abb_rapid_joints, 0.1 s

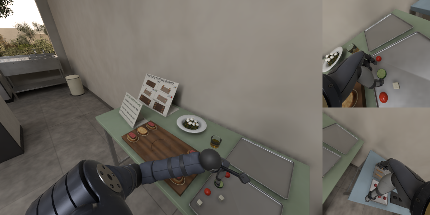R joints 100 65 -77 121 -106 86 -125, 500 -260 313, 0 0 -100, 100 0 0, 96, tips 15 -12 123, 21 106 124, 4 106 125, -13 107 122, -28 104 102. L joints 24 29 -33 115 17 -86 51, 526 157 54, 2 -14 -99, -99 -13 0, 34, tips 15 -13 124, 15 -81 126, 6 -44 74, -10 -41 66, -21 -39 59. Torso joints 734. Base. Camera 107 71 620, 54 67 -51, 78 -63 0
T_ROB_R: MoveAbsJ [99.7,65.1,-76.9,120.5,-105.7,85.7,-125.3], vmax, fine, tool0;
T_ROB_R: g_MoveTo 96.0;
T_ROB_R: Set_thumb [15.0,-12.1,123.1];
T_ROB_R: Set_index [21.1,105.7,124.2];
T_ROB_R: Set_middle [4.0,106.3,125.3];
T_ROB_R: Set_ring [-12.5,106.7,121.6];
T_ROB_R: Set_little [-28.1,104.4,102.2];
T_ROB_L: MoveAbsJ [24.1,29.4,-32.8,115.5,17.3,-86.0,50.6], vmax, fine, tool0;
T_ROB_L: g_MoveTo 34.0;
T_ROB_L: Set_thumb [14.9,-13.2,124.4];
T_ROB_L: Set_index [15.3,-80.5,125.5];
T_ROB_L: Set_middle [6.4,-43.8,73.9];
T_ROB_L: Set_ring [-9.6,-40.6,65.6];
T_ROB_L: Set_little [-21.3,-38.6,59.3];
Set_torso [733.7];
Set_base [0.0,0.0,0.0];

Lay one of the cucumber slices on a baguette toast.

T_ROB_R: Set_thumb [14.9,-12.0,123.1];
T_ROB_L: MoveAbsJ [23.1,29.5,-32.9,114.8,16.6,-84.4,50.7], vmax, fine, tool0;
T_ROB_L: g_MoveTo 34.3;
T_ROB_L: Set_thumb [15.0,-12.9,124.4];
T_ROB_L: Set_index [15.3,-80.7,125.5];
T_ROB_L: Set_middle [6.4,-43.8,74.0];
T_ROB_L: Set_little [-20.7,-38.8,58.9];
Set_base [-0.1,0.1,0.0];
